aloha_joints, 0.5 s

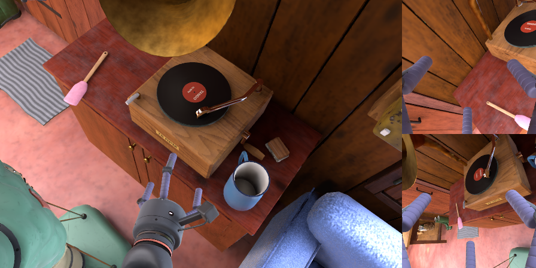R joints 48 -12 27 129 84 51 45, 408 -291 445, 77 47 -42, 35 -87 -34, 102. L joints 33 -3 25 118 102 41 19, 529 305 474, 85 -37 -38, -43 -90 -10, 102. Torso joints 428. Camera 257 -434 1071, 37 24 -90, 68 -73 8
[0.574, -0.054, 0.430, 2.062, 1.787, 0.721, 0.332, 1.00, 0.829, -0.210, 0.475, 2.258, 1.468, 0.890, 0.789, 1.00, 0.428]

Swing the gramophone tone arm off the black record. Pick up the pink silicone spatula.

[0.515, 0.138, 0.415, 1.960, 1.645, 0.420, 0.412, 0.81, 0.602, 0.030, 0.548, 1.986, 1.516, 0.778, 0.578, 0.59, 0.428]
